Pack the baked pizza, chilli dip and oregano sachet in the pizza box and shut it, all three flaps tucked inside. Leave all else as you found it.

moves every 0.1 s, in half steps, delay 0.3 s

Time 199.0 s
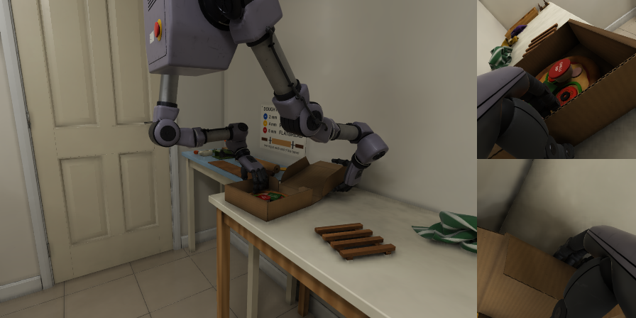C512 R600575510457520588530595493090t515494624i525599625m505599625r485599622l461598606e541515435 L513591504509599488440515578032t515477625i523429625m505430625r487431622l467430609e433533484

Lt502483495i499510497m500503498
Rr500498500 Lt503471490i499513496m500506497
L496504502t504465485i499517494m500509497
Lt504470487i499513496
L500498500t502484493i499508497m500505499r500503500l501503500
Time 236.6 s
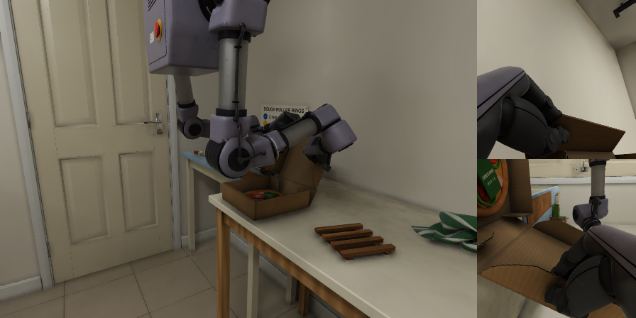C512 R571556479550560562431485571000t515539623i521551624m505551625r489552621l470557609e492535402 L561527528565515426456587479000t516460624i521447626m505450626r489453619l472452610e449530527

L508494503479500534500t500503500i500498500m500498500r500497500l499496500
L507494504479500534500t499507500i501491500m500492500r499494500l498492500
L504494508480498533500t499510500i501487499m500488500r499488501l498488500
Rt508534482i498475484m500487492 L500494514485498529500t499502501i500496498m500493500r499494501l499495500
L493496524486500524500t500502500i500498498r499494502l499494500
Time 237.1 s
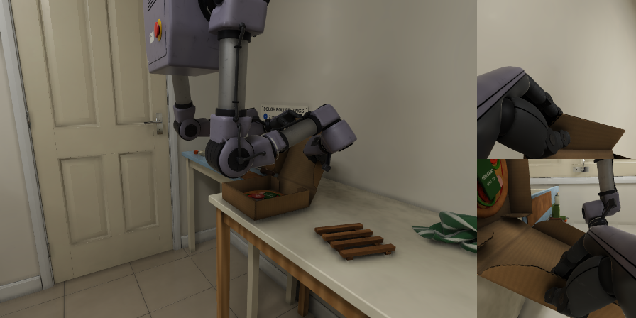C512 R571556479550560562431485571000t514539623i521551624m505551625r489552621l470557609e492535402 L563526529560522423433567467002t516463624i521444626m505447625r489450620l471450609e446531524

L485496536488500521500t500504500i500500499m500498500r500494501l499494500
L479498546492500516500t500508500i500496500m500494500r499491501l499493500
L472500551494500513500t500511500i501493501m500491500r499489500l498492500
L475506548491502510500t500512500i501490501m500489500r499489500l498490500
L478510540488506514500t500510500i501491500m500491500r499490500l498489500
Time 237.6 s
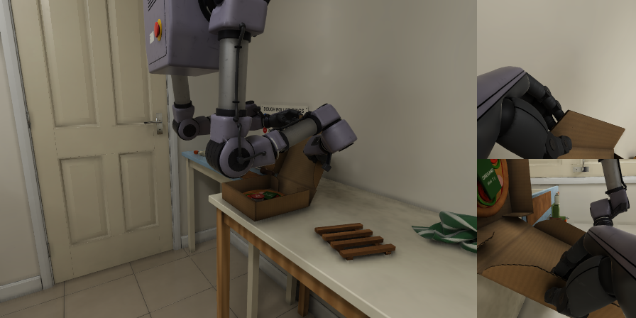C512 R571556479550560562431485571000t515539623i521551624m505551625r489551621l470557609e492535402 L562525533554525420420543459018t515470624i522436625m505437625r488439621l469438609e444531526

L484516528483510518500t500505500
L488522518479512520500t500501500r500497500
L492528509477512520500t500499500i500499500
L495528504475514522500
L494530501474516524500
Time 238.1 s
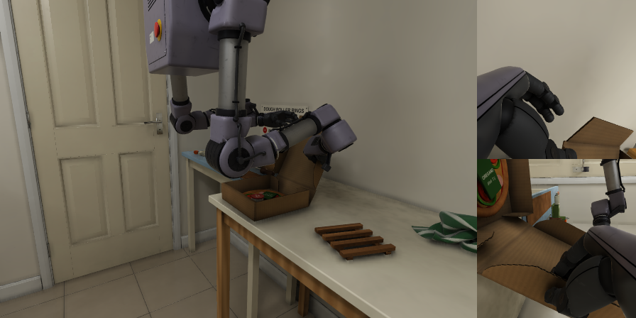C512 R571556479550560562431485571000t515539623i521551624m505551625r489551621l470557609e492535402 L555527545547522414412526459046t515485624i523424625m505424625r487423622l466423610e440525538

L496530502476516525500
L496532502476514525500
L496532502474516524500
L494532501474516524500
L494530501474516524500
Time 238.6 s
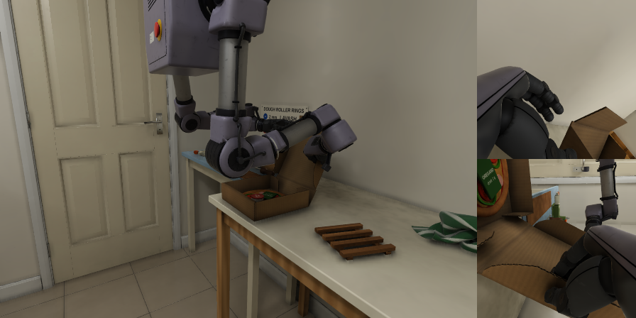C512 R571556479550560562431485571000t515539623i521551624m505551625r489551621l470557609e492535402 L553534545532510406405499468045t515484624i523423625m505423625r487423622l466423610e446525540

L494532501476516525500
L494532501476516525500
L494532501476516525500
L496530499475514522500
L500528493478516519500
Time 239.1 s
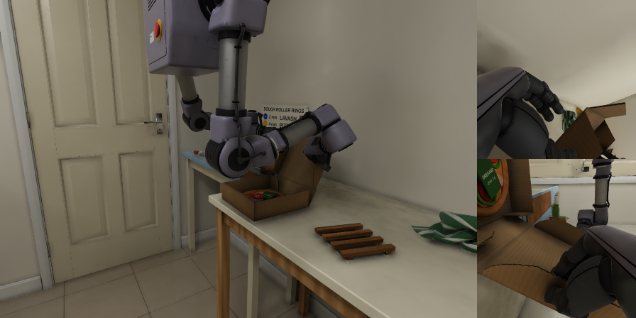C512 R571556479550560562431485571000t515539623i521551624m505551625r489551621l470557609e492535402 L552541545519495402405475483045t515484624i523423625m505423625r487423622l466423610e453523541

L506524485480516515500
L513514473484518509500
L519508462486518503500
L526504455489520498500
L527502453491518496500
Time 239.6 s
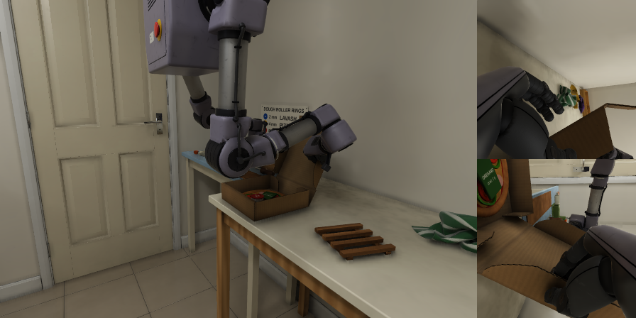C512 R571556479550560562431485571000t515539623i521551624m505551625r489551621l470557609e492535402 L551548543507475404411455505045t515484624i523423625m505423625r487423622l466423610e468520542

L517498471495512497500
L506500487
hold
hold
hold
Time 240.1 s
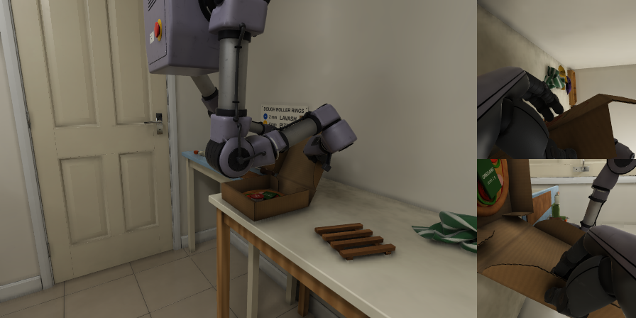C512 R571556479550560562431485571000t515539623i521551624m505551625r489551621l470557609e492535402 L555549534493467406412457522045t515484624i523423625m505423625r487423622l466423610e481515540

hold
Rt504518493i499486493m500493496r500497499 L498500499
Rt500501500i500499500m500499500r500499500 L497498498
Rt500499500i500501500m500501500r500501500l500501500 L497498498
L497498498
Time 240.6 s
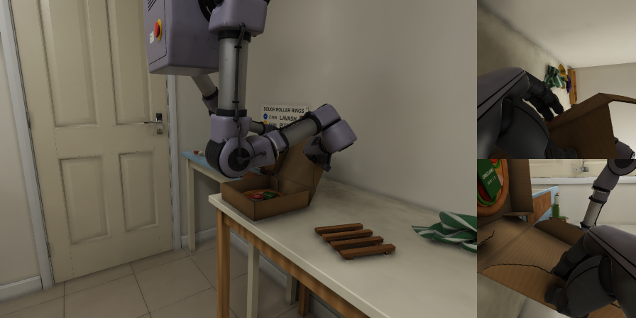C512 R571556479550560562431485571000t515539624i521551624m505551625r489552621l470557609e492535402 L555549534493467406412457521045t515484624i523423625m505423625r487423622l466423610e481516540

Rt500500499i500501499m500501499r500502500l500502500 L498500496500498500500
Ri500501500m500501500r500502500l500502500 L498500496
Rt500497499i500505500m500505500r500505500l499505500 L498498496
Rt500492500i501510501m500510500r499509500l498509501
Rt500489501i501513501m500513501r499509500l498510501 L498498496
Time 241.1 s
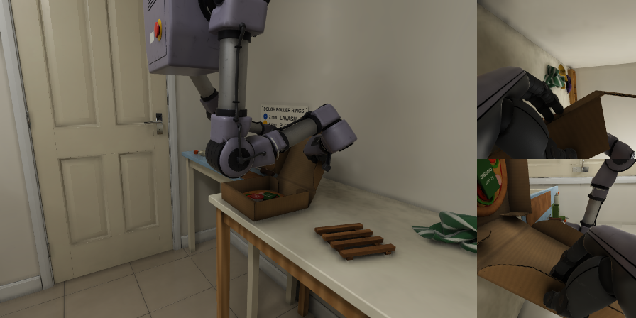C512 R571556479550560562431485571002t515536624i521553624m505553625r489554622l469559609e492535402 L555548533494467406412457521045t515484624i523423625m505423625r487423622l466423610e478518539

R497498498t500488501i501514501m500514501r499510500l498511501
R480490491i501510501m500511501r499511500l498509500 L497500498
R464482483r499509500
R452480477498500503500l500502500 L498500499
R449482475494500508500m500501499l500499500
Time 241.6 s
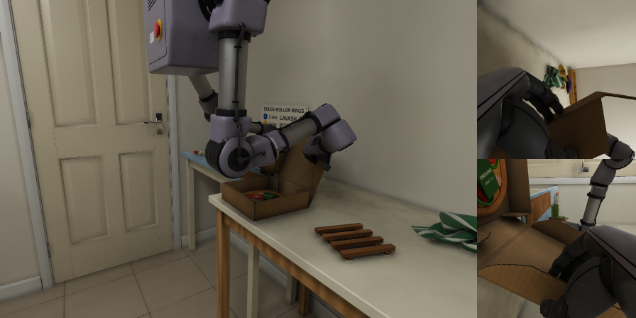C512 R570555478550560562431485570031t515523624i522570625m505570626r487567621l466573610e491535402 L554548532494467406412457521045t515484624i523423625m505423625r487423622l466423610e476519538

R452490475493500514500l500498500
R453502473490498522500
R452510470485498529500l500499500
R452514470484498535500
R452516470483498536500
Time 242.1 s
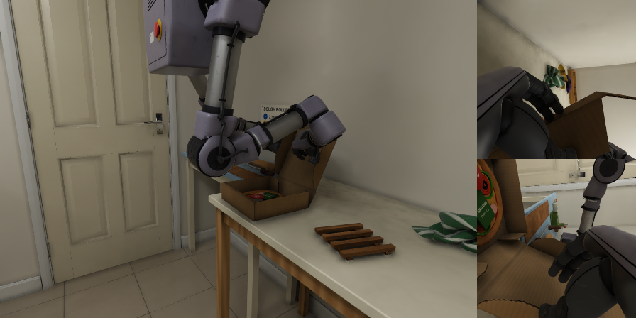C512 R558552473546566560432483571036t514521624i523572626m505572625r487572621l466574610e482534400 L554548532494467406412457521046t515484624i523423625m505423625r487423622l466423610e476519538

R455518470483498536500
R454518469481498535500
R452518470481498535500
R452518470483498536500
R454520471483498536500
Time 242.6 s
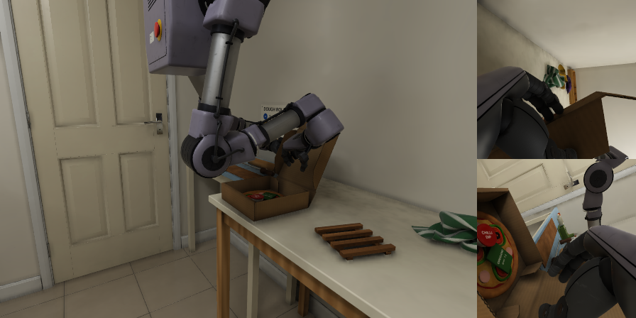C512 R544557464519586548438473574036t514521624i523572626m505573625r487572621l466574610e479533395 L554548532494467406412457521046t515484624i523423625m505423625r487423622l466423610e476519538

R455520470483498536500
R455520470482500534500
R457522471483500532500 Lm500501499
R459528475484498530500
R474542485490498522500
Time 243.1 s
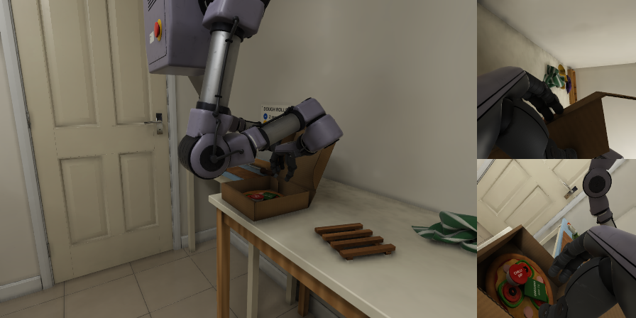C512 R531562456490594534447467578036t514521624i523572626m505573625r487572621l466574610e479532390 L554548532494467406412457521046t515484624i523423625m505423625r487423622l466423610e476519538

R488552492 Lm500501500
R495538497
R498516499500500500500
R500502500
hold
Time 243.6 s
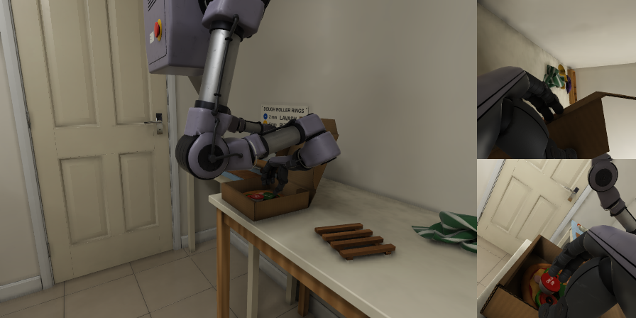C512 R524572452475593526452464580036t514521624i523572626m505573625r487572621l466574610e478532388 L554548532494467406412457521046t515484624i523423625m505423625r487423622l466423610e476519538

Lm500501501
hold
R496508495502500501500t501503500i500498499m500497500r500497500l501497500
R488526489505500503500t501504499i500496499m500499500 Lm500501500
R486538485507500504500t501514497i499492498m500497499
R488540489507500504500t500501500i500499500m500499500
R494536494t500505499i500498500m500498500
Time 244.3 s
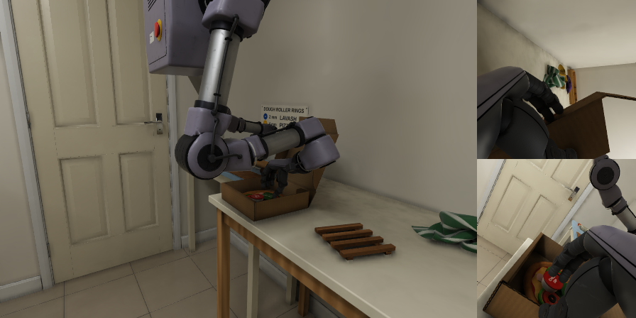C512 R524573451475593527452464580033t515522624i523570625m505571625r487571621l467572610e478531386 L554548532494467406412457521045t515484624i523423625m505423626r487423622l466423610e476519538

R498534499t500494502i500504501m500501501
R500526500t500496501m500500501
R500512500
hold
Lm500500499
